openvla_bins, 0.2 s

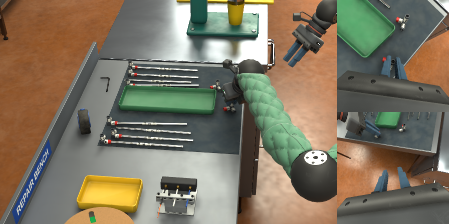R 420 -178 1872, -57 75 33, -30 -56 77, 27. L 214 -36 1832, -16 39 91, 92 -26 28, 12. Camera 1990, -5 -80 -60

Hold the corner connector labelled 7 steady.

128 128 128 128 128 128 64 129 128 128 128 127 127 61
